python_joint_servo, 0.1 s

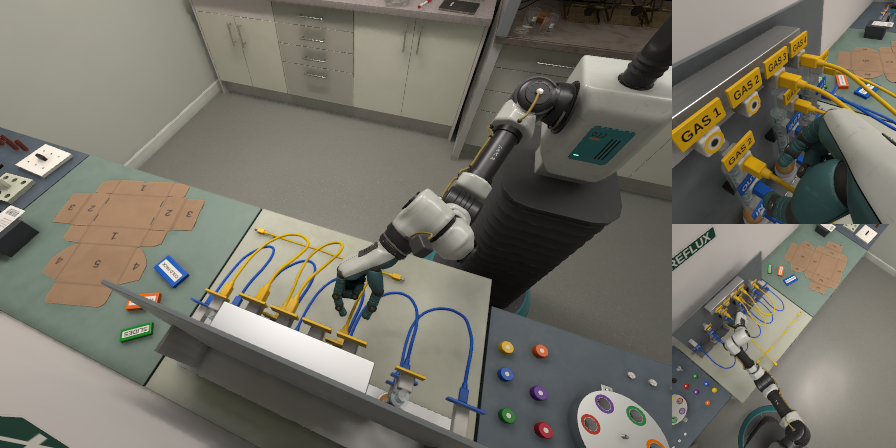R joints 59 17 79 -12 -86 76, 677 -431 1118, 63 14 -76, 24 -97 2, 15, tips 15 26 124, 15 69 125, 7 43 74, -10 40 64, -22 39 57. Torso joints 314. Base. Camera 859 -374 1679, -52 -24 -82, -37 93 -4
arm.servo_j([1.024, 0.294, 1.379, -0.201, -1.501, 1.322])
arm.gripper.move(0.015)
arm.move_thumb(0.015, 0.026, 0.124)
arm.move_index(0.015, 0.069, 0.125)
arm.move_middle(0.007, 0.043, 0.074)
arm.move_ring(-0.010, 0.040, 0.064)
arm.move_little(-0.022, 0.039, 0.057)
torso.move(0.314)
base.move(0.000, 0.000, 0.000)

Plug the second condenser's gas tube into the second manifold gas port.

arm.servo_j([0.931, 0.335, 1.561, -0.052, -1.565, 1.171])
arm.move_thumb(0.015, 0.025, 0.125)
arm.move_index(0.015, 0.068, 0.125)
arm.move_middle(0.007, 0.043, 0.075)
arm.move_ring(-0.010, 0.040, 0.066)
arm.move_little(-0.021, 0.039, 0.058)
base.move(0.000, 0.000, -0.001)
